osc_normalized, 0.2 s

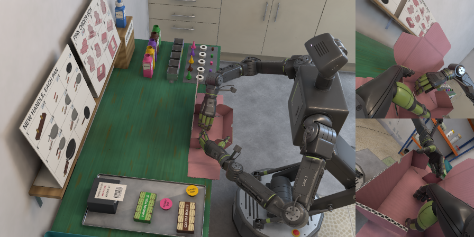R 473 -53 818, 14 1 -99, 0 100 1, 61, tips 14 11 124, 20 86 125, 4 86 125, -12 87 122, -27 89 109. L 435 93 888, -5 -97 -22, -98 9 -16, 96, tips 21 13 123, 21 -105 124, 5 -107 125, -8 -110 120, -28 -105 102. Base. Camera 495 1230 2160, 7 -69 -72, -99 -12 2

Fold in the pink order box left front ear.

[0.000, 0.000, 0.000, 0.000, 0.000, 0.000, -0.31, 0.000, 0.000, 0.000, 0.000, 0.000, 0.000, 0.000, 0.000, 0.000, 0.000, 0.000, 0.000, 0.000, 0.000, 0.000, -0.003, 0.002, -0.005, -0.005, -0.014, -0.001, -1.00, -0.012, -0.005, 0.000, 0.000, 0.000, 0.000, 0.000, 0.000, 0.000, -0.011, 0.002, 0.005, 0.000, 0.000, 0.000, 0.000, 0.000, 0.000]
